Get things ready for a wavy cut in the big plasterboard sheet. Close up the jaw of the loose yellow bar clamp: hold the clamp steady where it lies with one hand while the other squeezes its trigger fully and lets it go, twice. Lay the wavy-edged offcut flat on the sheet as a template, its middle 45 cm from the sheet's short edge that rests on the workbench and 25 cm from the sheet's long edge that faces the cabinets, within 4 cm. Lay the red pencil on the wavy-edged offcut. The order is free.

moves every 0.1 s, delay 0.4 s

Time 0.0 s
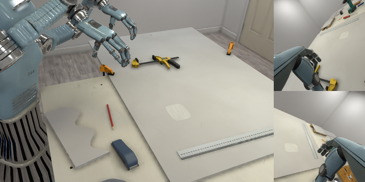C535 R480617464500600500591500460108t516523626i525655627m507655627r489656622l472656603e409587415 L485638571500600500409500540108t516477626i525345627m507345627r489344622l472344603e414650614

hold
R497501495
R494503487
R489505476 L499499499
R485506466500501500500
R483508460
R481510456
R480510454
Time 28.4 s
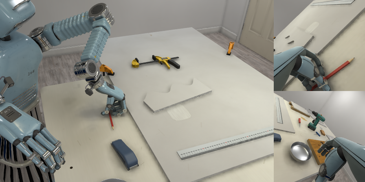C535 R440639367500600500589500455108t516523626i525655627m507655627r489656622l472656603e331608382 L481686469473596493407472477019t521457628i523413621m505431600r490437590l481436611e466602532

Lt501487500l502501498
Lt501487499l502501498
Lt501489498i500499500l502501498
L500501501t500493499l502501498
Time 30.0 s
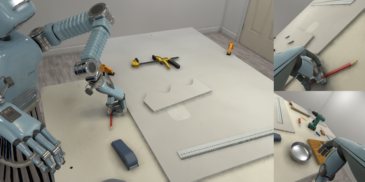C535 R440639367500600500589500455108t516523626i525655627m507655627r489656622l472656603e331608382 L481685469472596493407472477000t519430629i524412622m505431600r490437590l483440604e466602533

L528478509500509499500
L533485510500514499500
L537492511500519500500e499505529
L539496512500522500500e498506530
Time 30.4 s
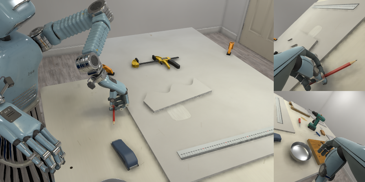C535 R440638368500600500589500455108t516523626i525655627m507655627r489656622l472656603e331608382 L487675471472596494406472480000t519431629i522412622m505431600r490438589l483440603e464598539

L539498512500524500500
L539498512499524499500
L540498512499523499500
L540497513500523499500
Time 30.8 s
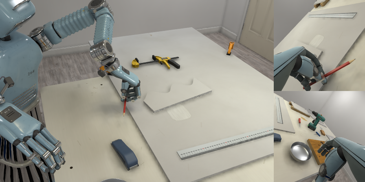C535 R440639368500600500589500455108t516523626i525655627m507655627r489656622l472656603e331609382 L501670475472596501404471502000t519431629i522412622m505431600r490438589l483441603e463600551

L539497512500524499500
L539498512499523499500
L539499512499523499500
L538500512500522499500
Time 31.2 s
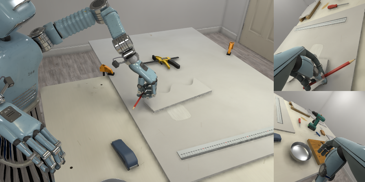C535 R440638368500600500589500455108t516523626i525655627m507655627r489656622l472656603e331609382 L520669482474596512413471539000t519431629i522412622m505431600r490438589l483441603e464605558

L534504511500518499500
L530509510500513499500
L524514508500507499500
L518517506
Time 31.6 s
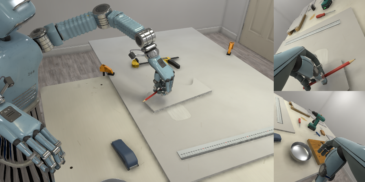C535 R440638368500600500589500455108t516523626i525655627m507655627r489656622l472656603e331609382 L536669487479596519429472564000t519431629i522412622m505431600r490438589l483441603e467614555

L512516505
L508514503
L504510501
L501506501
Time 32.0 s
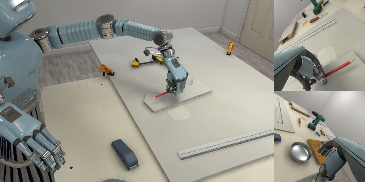C535 R440639367500600500589500455108t516523626i525655627m507655627r489656622l472656603e331609382 L548673491482596522440472575000t519431629i522412622m505431600r490438589l483441603e471622546

hold
hold
L500500500
hold
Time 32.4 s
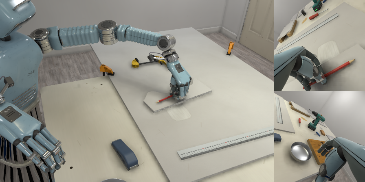C535 R440639368500600500589500455108t516523626i525655627m507655627r489656622l472656603e331609382 L551679492483596522440472575000t519431629i522412622m505431600r490438589l483441603e472625544

Lt501506501i500497502l502501498
Lt504511502i500495503
Lt504513502i501494503
Lt504513501i500497501l502501498
Lt501513500
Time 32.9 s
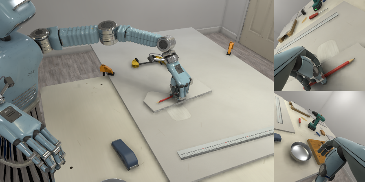C535 R440639368500600500589500455108t516523626i525655627m507655627r489656622l472656603e331609382 L551679492483596522440472575000t520433629i522411623m505431600r490438589l483441603e471625544

Lt499513500l502501498
Li500501500l502501498
Lt499503500i500502499
Lt499502500i501503499l502501498
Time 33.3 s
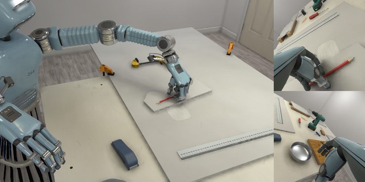C535 R440639368500600500589500455108t516523626i525655627m507655627r489656622l472656603e331609382 L551679492483596522440472575012t524447631i522408624m505431600r490438589l483441603e471625544

Lt499503500i500503499
Lt499505499l502501498
Lt500501500i500499501
Lt500498500i501497501l503500497
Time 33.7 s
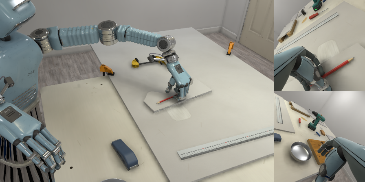C535 R440639368500600500589500455108t516523626i525655627m507655627r489656622l472656603e331609382 L551679492483596522440472575019t522456631i522410623m505431600r490438589l483441602e472625544

Lt500500499i501497501
Lt500499500i501496502l503501497
Lt500502499i502496502
Lt499504499i502495502l503501497
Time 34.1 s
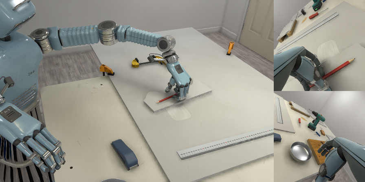C535 R440639368500600500589500455108t516523626i525655627m507655627r489656622l472656603e331609382 L551679492483596522440472575021t522458631i523410623m505431600r490438589l482441601e472625544

L499498500t499503499
L499490500t499504499l503501497
L499482500t500504499i499499501l503501497e499488497
L500476500t500503499i499503500l503501497
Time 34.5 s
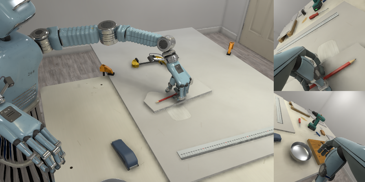C535 R440638368500600500589500455108t516523626i525655627m507655627r489656622l472656603e331609382 L551679492483596522440473575026t521461629i524407625m505431600r490438589l482442600e471625544

L500477500t500502499i499503499l503501497
L499488500t500501499i500503499l503501497
Lt500501499l503501497
Ll503501497
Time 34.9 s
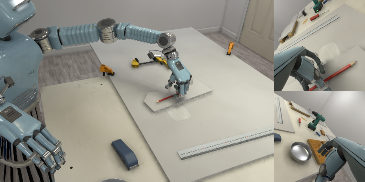C535 R440638367500600500589500455108t516523626i525655627m507655627r489656622l472656603e331608382 L551672492483596522440473575030t521465629i524405626m505431600r490438589l482442599e471621543

Ll503501497
Rt511506501i501514493m500510497r498510496l497505496
Rt511509503m499514495r497513494l496504497 Ll503501497
Rt511514503i501513492m499514494r498512494
Rt512517502i501513491m499511495r499508496l497504496 Ll504501497
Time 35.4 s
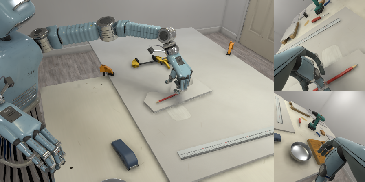C535 R440639368500600500589500455108t516523626i525655627m507655627r489656622l472656603e331608382 L550669492483596522440472575030t521466627i524408625m505431600r490438589l482443597e471620543

Rt511516501m500508497r500506498l498505495
Rt511517500i500508495m500506499r500505499l498505495 Ll503500497
Rt510517498i500505497m500505499r500505499l498504495 Ll503500497
Rt510515497i500504498m500505499r499505498l499503496 L500499500
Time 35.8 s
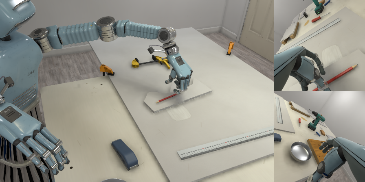C535 R440639368500600500589500455108t530537630i526672618m506671621r486670616l468660599e331608382 L550669492483596522440472575030t521466627i524408625m505431600r490438589l482444595e471620543

Rt509516496i501504498m500505499r499505498l499503496 Ll504501497
Rt508519495m500505499r499505498
Rt508515495m500504499r500505498
Rt508510496m500504499r500504498l499503496 Ll503500497
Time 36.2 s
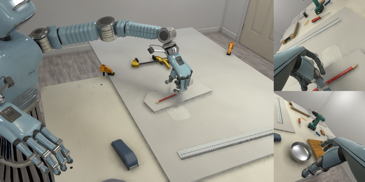C535 R440639368500600500589500455107t544557628i527682612m506679620r486677614l466664595e331608382 L551669492483596522440472575030t521466627i524408625m505431600r490438589l481444594e471620542

Rt508505496m500504499
R500500503t508503497m500504499 L500499503t496484501i502466503m501475520r499477523l497479512
R503501513500498500500t508501497m500504499l499503496 L500496509t496496500i503453503m501434528r496425534l491430519
R508502525500496500500t508500496m500505498l498503496 L500493516500499500500t496500499i501458501r499428528l491423515
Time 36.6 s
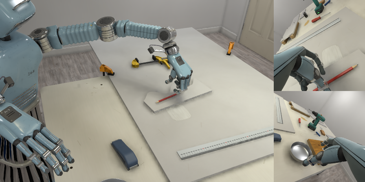C535 R440639368500600500589500455093t555575623i527684611m506685618r485684611l466664594e331608382 L551669492483596522440472575030t521466627i524408625m505431600r490438589l482444593e471620542

R513503537500494500500t508500496m500505498l498504495 L501490524500497499500i498479498l496441501
R516504547500492500500t507501496m500505498 L502490529500494498500m500482499r501481498l501478494
R518505554500490500500t507501496m500505498 L502491531499490498500t500502500l501488494
R519505558500489500500t507501496m500505497l500500499 L502494532499487498500
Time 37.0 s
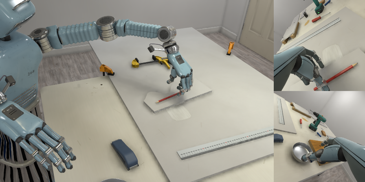C535 R441639373500600500590500457094t565577618i527684611m506691616r485684611l466666593e333608382 L551668495483596522439472575073t517460627i527365629m506376628r488377625l472385615e470619545

R519505558500489500500t507501496m500504497l500500501 L502496532499484497500e489489532
R520505559501490500500t507501495l500499501 L501498530499483496500e487489530
R519505559501490500500t507501495e543498498 L501498530499482496500e487490526
R520506558500489500500t507501495 L501500530499482497500
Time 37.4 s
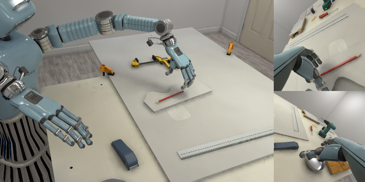C535 R449641396500600499595500470096t574579613i527684611m506698613r485684611l464669589e343609379 L551664508483597519429475565088t516463627i524359627m506359627r489358623l472357607e467616558

R520504559500489500500t506501495 L501497530499482496500
R519505558501490500500t506501495 L501498530500482496500
R519506558501490499500t506501494 L502498529499482497500
R519506558500489499500t506501494e550498517 L501499530499482497500
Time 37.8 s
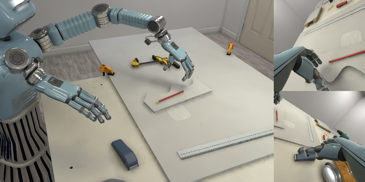C535 R457644422500600499599500485096t583580606i527684611m506700611r485684611l464668590e362608378 L552664521485598513412480544088t516464627i524359627m506359627r489358623l472356606e461612570

R520505558500489500500t506501494 L501499530500482496500
R520504558501489500500t506501494 L501498530500482496500
R519505558501490499500t505502494 L501498529499482497500
R519505558500490499500t505502494 L501499529499482497500
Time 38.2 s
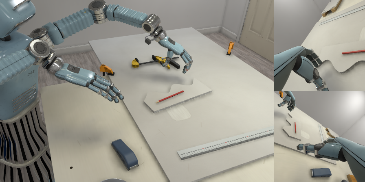C535 R467647450500600499600500503095t592581598i527684611m506700611r485684611l464668590e385608384 L553663536488599507402487514088t516464627i524359627m506359627r489358623l472356606e457610577

R520505558500489499500t505502493 L501499529499483496500
R520505557501489499500t505501493e536501537 L501499530499482496500e495497505
R520505558501490499500t504502493 L500498529500482497500
R519505557501490499500t504502493 L500498529500483497500
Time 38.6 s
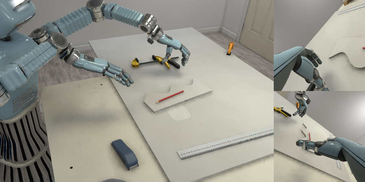C535 R475649476500600499598501519093t598583590i527684611m506700611r485684611l464668590e406608397 L554662549492600503401493487088t516464627i524359627m506359627r489358623l472356606e454610581

R519506557501490499500t504502493 L501502529500484497500
R518507555501489499500t504502493 L501505527500486497500
R513509551501489499500t503502493 L501508523500490498500
R509511546501490499500t503502493 L500511519500494499500
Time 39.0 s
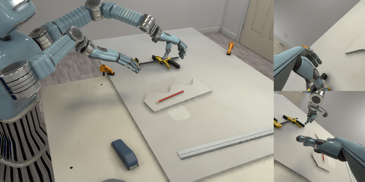C535 R482651499499600499595501532091t603585582i527684611m506700611r485684611l464668590e421609415 L554662560497600501407497464088t516464627i524359627m506359627r489358623l472356606e453609582

R505515542501490499500t503502493 L500510514500497499500
R501517539501489499500t502501495 L500509509
R498518537501489499500t501501497 L500504503
R498518536501489499500
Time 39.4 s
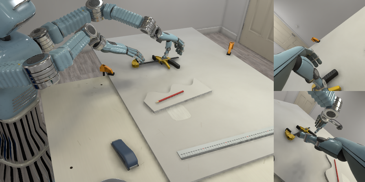C535 R488655522499600499588501547088t608587573i527684611m506700611r485684611l464668590e430613432 L555666571500600500414500450088t516464627i524359627m506359627r489358623l472356606e453611584

R498517533501490499500
R499515529501492499500
R499512522501494499500
R500508514501495499500
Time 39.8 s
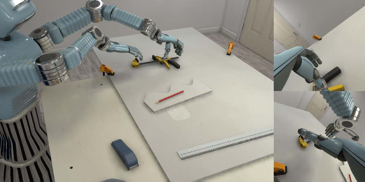C535 R487664542500600499578501563087t609589568i527684611m506700611r485684611l464668590e433618444 L555668573501600500414500449088t516464627i524359627m506359627r489358623l472356606e452612584

R500503505
R500500500
R500499499500500500500
hold
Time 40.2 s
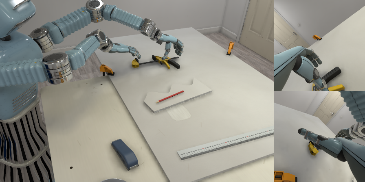C535 R487669550500600500572500569087t609589568i527684611m506700611r485684611l464668590e434622452 L555668573500600500414500449088t516464627i524359627m506359627r489358623l472356606e452612584

hold
hold
hold
R499499500
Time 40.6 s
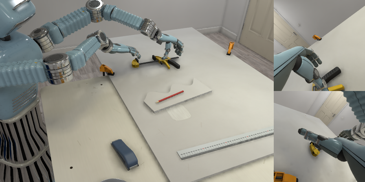C535 R487669550500600500572500569087t609589568i527684611m506700611r485684611l464668590e434623452 L555668573500600500414500449088t516464627i524359627m506359627r489358623l472356606e452612584

L499499500
R499499499
R499499499
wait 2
R499503501 L499503499
R498509503 L499508499
R498515505 L500512499
R498519506 L500514499
R498518505 L500513499500499500500
R497514504 L499512499
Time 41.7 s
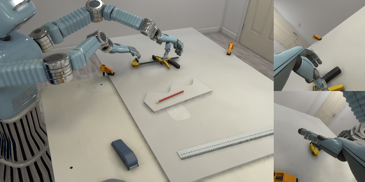C535 R486670551500600500572500569087t609589568i527684611m506700611r485684611l464668590e434623453 L555669573500600500414500449088t516464627i524359627m506359627r489358623l472356606e452612584

R498511502 L499511500
R499509501 L499511500e502499497
R500507500 L500509500e502499497
R499506499 L500506499
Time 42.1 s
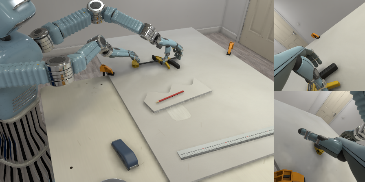C535 R486678553500600500572500569087t609589568i527684611m506700611r485684611l464668590e435627455 L555675573500600500414500448088t516464627i524359627m506359627r489358623l472356606e454614584

R499506499m499501500 L499505500
R500507499i499500500m499500501
Rm499499502
Ri498499501m500496504
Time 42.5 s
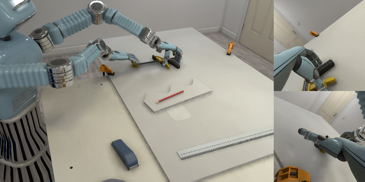C535 R486682554500600500572499569087t609589568i528685611m506701610r485684611l464668590e435630455 L555680573500600500415500448088t516464627i524359627m506359627r489358623l472356606e454615583

R500504500i498498501m500494505
Ri498497502m501493506
Ri499497502m501492507
Ri500498502m502492507
